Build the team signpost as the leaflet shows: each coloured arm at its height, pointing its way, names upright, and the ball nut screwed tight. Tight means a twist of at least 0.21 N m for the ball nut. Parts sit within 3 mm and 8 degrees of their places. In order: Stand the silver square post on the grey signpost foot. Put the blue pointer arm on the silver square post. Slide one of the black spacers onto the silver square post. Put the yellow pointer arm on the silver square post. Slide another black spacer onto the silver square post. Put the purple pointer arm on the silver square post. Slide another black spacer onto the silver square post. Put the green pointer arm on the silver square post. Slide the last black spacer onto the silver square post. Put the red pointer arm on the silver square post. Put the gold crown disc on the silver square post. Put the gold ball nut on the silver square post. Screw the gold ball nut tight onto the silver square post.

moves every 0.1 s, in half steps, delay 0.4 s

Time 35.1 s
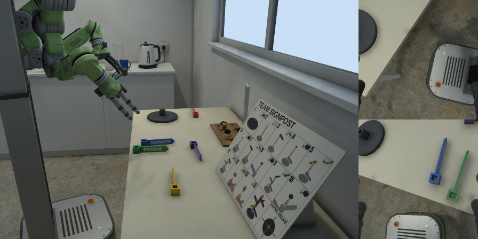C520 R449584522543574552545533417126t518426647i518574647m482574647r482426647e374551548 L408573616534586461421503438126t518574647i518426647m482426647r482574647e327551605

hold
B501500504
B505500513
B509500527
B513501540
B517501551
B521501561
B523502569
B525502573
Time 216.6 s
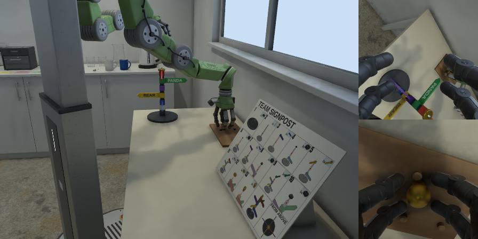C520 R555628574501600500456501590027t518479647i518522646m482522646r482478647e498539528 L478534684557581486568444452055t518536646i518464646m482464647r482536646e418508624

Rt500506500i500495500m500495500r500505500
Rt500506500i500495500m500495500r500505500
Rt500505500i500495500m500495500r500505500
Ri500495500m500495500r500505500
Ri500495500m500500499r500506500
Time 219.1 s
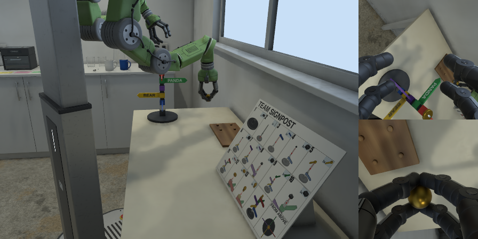C520 R535593586510597521401508508000t519496646i518508646m482507646r482495646e477541516 L478534684557581486568444452055t518536646i518464646m482464647r482536646e418508624

R430442551494432483500
R431444550491432483500
R431448550489432484500
R432450548488432486500
R431454545485432486500
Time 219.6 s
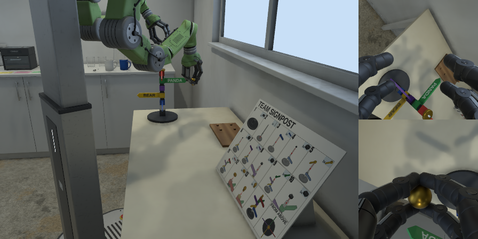C520 R516576600512595528419526448000t519496646i518508646m482507646r482495646e472539518 L478534684557581486568444452055t518536646i518464646m482464647r482536646e418508624

R431456542484432488500
R433462539482432491500
R436468534480432495500
R439478529479434499500
R447486522478436501500
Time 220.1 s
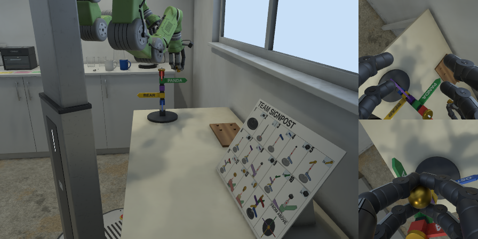C520 R498563613510597524471526408000t519496646i518508646m482507646r482495646e471533530 L478534684557581486568444452055t518536646i518464646m482464647r482536646e418508624

R461498514482442503500
R474506508486452503500
R487508502491466504500
R497506498493480503500
R500504496496490502500
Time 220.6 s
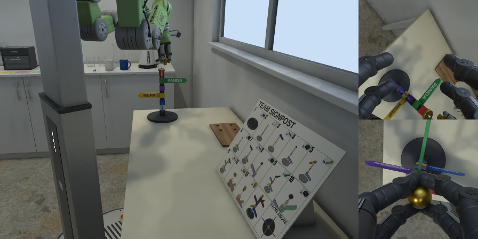C520 R481557623504600509532507406000t519496646i518508646m482507646r482495646e468522545 L478534685557581486568444452055t518536646i518464646m482464647r482536646e418508624

hold
hold
R498498496
hold
hold
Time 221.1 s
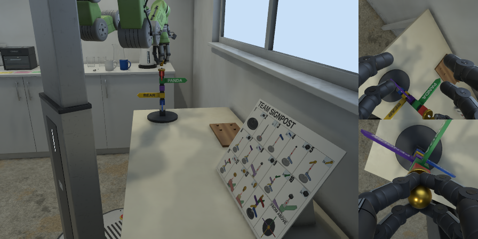C520 R478559624499600500558500418000t519496646i518508646m482507646r482495646e468519550 L478534684557581486568444452055t518536646i518464646m482464647r482536646e418508624

hold
hold
hold
R500496496
hold
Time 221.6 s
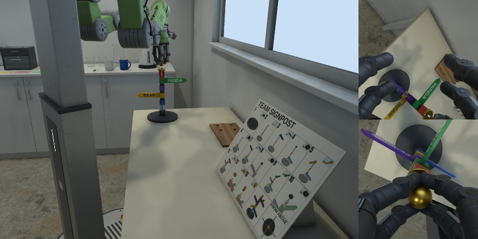C520 R477559624499600500558500418000t519496646i518508646m482507646r482495646e468519550 L478534684557581486568444452055t518536646i518464646m482464647r482536646e418508624

R500498496
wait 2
R498500499
R500504500501498498500
R500506500
R498508499
R499506497
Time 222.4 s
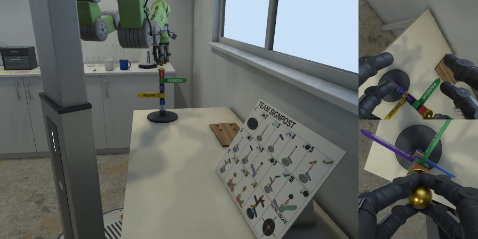C520 R478559624499600500558500418000t519496646i518508646m482507646r482495646e469519550 L478534684557581486568444452055t518536646i518464646m482464647r482536646e418508624

R499506497
R500506496
R500504496
R500504496
Re501514510
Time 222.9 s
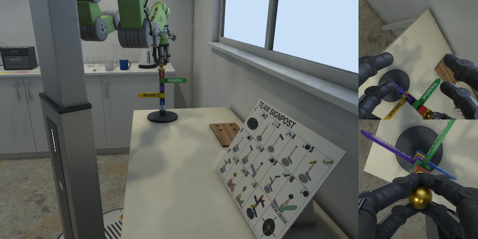C520 R478561624500600500558500419000t519496646i518508646m482507646r482495646e468521551 L478534684557581486568444452055t518536646i518464646m482464647r482536646e418508624

hold
R499498497
hold
R499498497500506500500
R500498496500534500500
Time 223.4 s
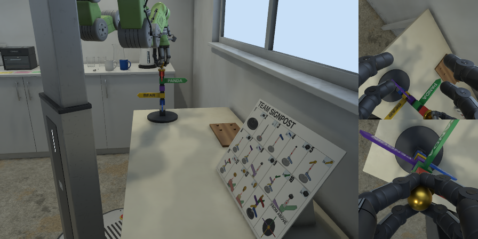C520 R478562624500600500558500419000t519496646i518507646m482507646r482495646e468522551 L478534684557581486568444452055t518536646i518464646m482464647r482536646e418508624

R500498496500566500500e502494501
R500498496500588500500
R502498497500600500500t500510496
R501498498500606500500t500509496
R500498496500608500500
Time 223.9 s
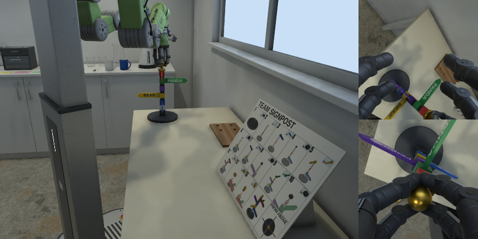C520 R478562624500600500550500413000t519496646i518507646m482507646r482495646e468522551 L478534684557581486568444452055t518536646i518464646m482464647r482536646e418508624

R500498496500608500500
R500498496500606500500
R500498496500606500500
R500498496500608500500
R500498496500608500500e500484500
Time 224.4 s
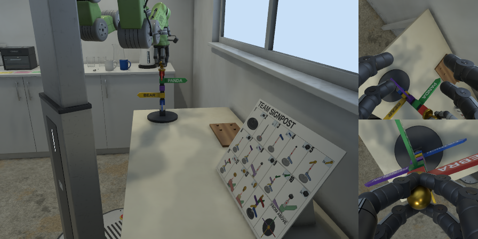C520 R478562624500600500461500408000t519496646i518507646m482507646r482495646e468518550 L478534684557581486568444452055t518536646i518464646m482464647r482536646e418508624

R499498495500608500500
R499498495500606500500
R499498495500606500500
R499498495500608500500e500488500
R498498496500608500500e501496503
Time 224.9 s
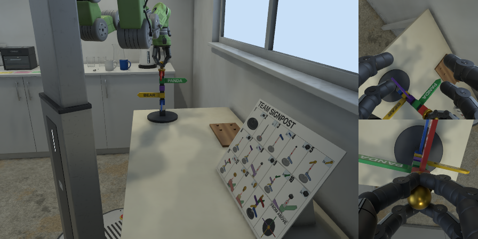C520 R478562624500600500402500482000t519496646i518507646m482507646r482495646e468512548 L478534684557581486568444452055t518536646i518464646m482464647r482536646e418508624

R498498496500608500500e501502503
R498498496500608500500e501500503
R498498496500606500500e501502503
R498498496500606500500
R498498496500608500500
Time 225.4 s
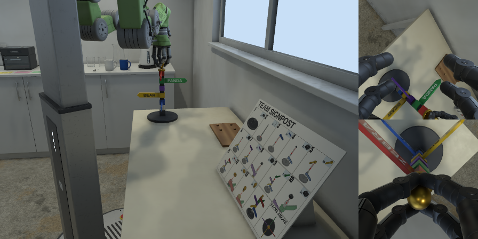C520 R478562624500600500432500573000t519496646i518507646m482507646r482495646e468509547 L478534684557581486568444452055t518536646i518464646m482464647r482536646e418508624

R499496497500608500500
R498498499502608501500
R498498499503608499500
R499498497500608500500
R499496497500606500500
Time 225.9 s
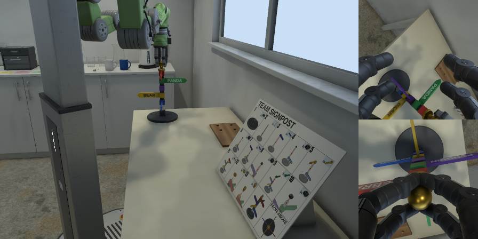C520 R478562623500600500524501597000t519496646i518507646m482507646r482495646e468507547 L478534684557581486568444452055t518536646i518464646m482464647r482536646e418508624

R498496499500606500500
R498498499500608500500t499510496
R501498498500608500500
R501498498501604498500t500509496
R499498497501586498500t500509495
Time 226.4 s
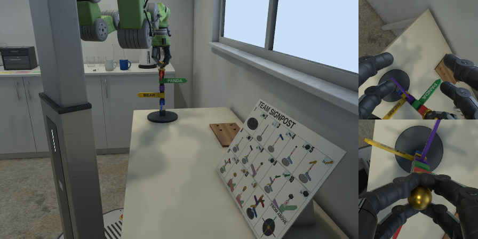C520 R477562624500600500595500532000t519496646i518507646m482507646r482495646e468503547 L478534684557581486568444452055t518536646i518464646m482464647r482536646e418508624

R499498497500562500500
R500498496500532500500
R500498496500510500500
R499498497500502500500
hold
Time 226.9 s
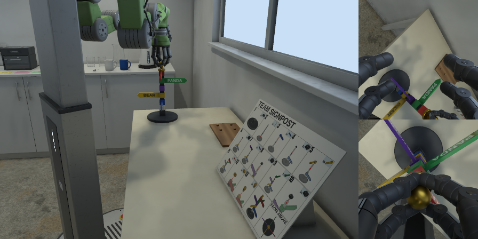C520 R477562624500600500582500443000t519497647i518508646m482507646r482495646e468503547 L478534684557581486568444452055t518536646i518464646m482464647r482536646e418508624

hold
Rr500511495
Rt500504497i500492496m500493497r500506497
Rt500495500i500501499m500502500r500496500
Rt500489500i500507500m500508501r500490501
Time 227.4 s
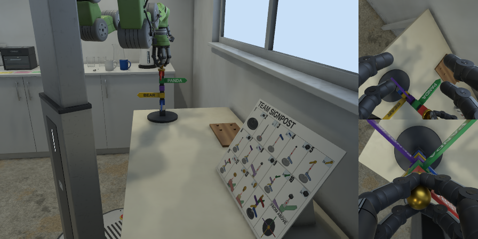C520 R478562624500600500573500432000t519496646i518508646m482507646r482495646e468503547 L478534684557581486568444452055t518536646i518464646m482464647r482536646e418508624

Ri500508501m500508501r500490501
Ri500507501m500507501
hold
Ri500501500m500501500
R500500496500494500500
R500498496500468500500
R500498496500436500500
